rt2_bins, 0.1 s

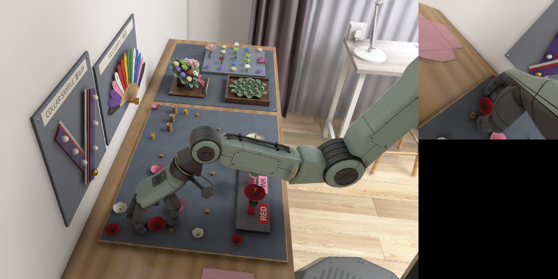R 606 393 31, 1 1 -100, 74 68 1, 56, tips 19 19 149, 31 94 150, 8 93 150, -13 48 79. Base. Camera 204 868 809, 37 -68 -63, -86 -50 4

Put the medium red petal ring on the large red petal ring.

0 128 128 128 128 128 128 138 128 130 128 128 126 128 128 126 128 128 128 128 128 128 128
